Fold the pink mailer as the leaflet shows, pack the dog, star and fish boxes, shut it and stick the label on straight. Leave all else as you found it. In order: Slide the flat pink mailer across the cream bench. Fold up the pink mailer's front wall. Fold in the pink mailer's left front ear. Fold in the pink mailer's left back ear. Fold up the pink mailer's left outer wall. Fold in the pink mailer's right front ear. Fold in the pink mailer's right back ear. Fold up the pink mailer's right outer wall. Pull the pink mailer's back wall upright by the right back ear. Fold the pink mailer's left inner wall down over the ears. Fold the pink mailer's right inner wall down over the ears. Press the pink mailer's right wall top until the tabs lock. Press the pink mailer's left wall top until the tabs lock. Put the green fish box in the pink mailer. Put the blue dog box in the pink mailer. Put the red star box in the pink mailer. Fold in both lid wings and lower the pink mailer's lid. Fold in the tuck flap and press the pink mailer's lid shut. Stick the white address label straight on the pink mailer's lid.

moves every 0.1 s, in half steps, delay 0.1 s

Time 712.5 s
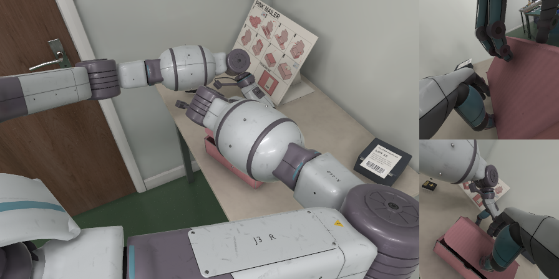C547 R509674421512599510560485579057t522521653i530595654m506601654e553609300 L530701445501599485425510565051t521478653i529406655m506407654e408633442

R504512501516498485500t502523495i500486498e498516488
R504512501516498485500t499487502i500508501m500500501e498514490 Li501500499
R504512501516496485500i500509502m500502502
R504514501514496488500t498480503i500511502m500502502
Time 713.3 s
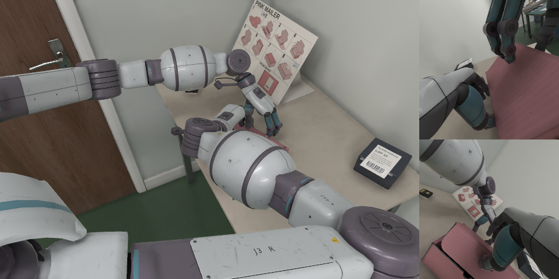C547 R510677422529590531549458576057t523516654i530593655m506593654e552616295 L531701445501599485425510565052t521478654i530406654m506407654e408633441

R499528492521494482500t499512499e493530483 Lt500500499
R494532491519494483500 L500500498i501501501
R492538489514494486500
R492536491503496495500
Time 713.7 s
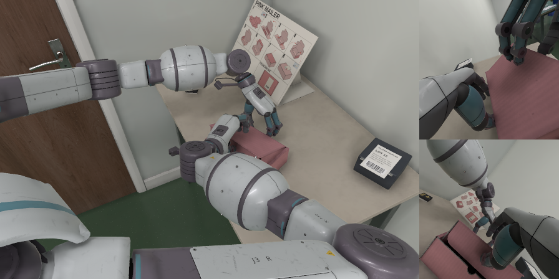C547 R509682421538582544541443571046t522524653i530589654m506592654e550622292 L531701445501599485425510565051t521478653i529406655m506407654e408633441

R494530491492500503500 Lt501500500i501501500
R497518494482502513500e502488510
R498512498475504520500e505474517
R498506500471506523500t500504500i500498500m500498500e506470521
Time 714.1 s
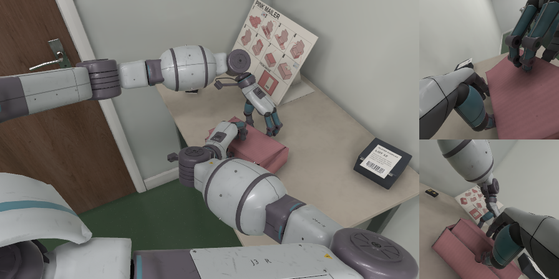C547 R507687419534586538543450575043t522527653i530589654m506592654e549624291 L531701445501599485425510565051t521478653i530406655m506407654e408633442

R495504497471508523500 Li501501500
R493504495473508523500t500501500i500499500
R493508495473506521500t499497500i500501500m500501500
R496510499473504521500t499494500i500502500m500502500e504476522
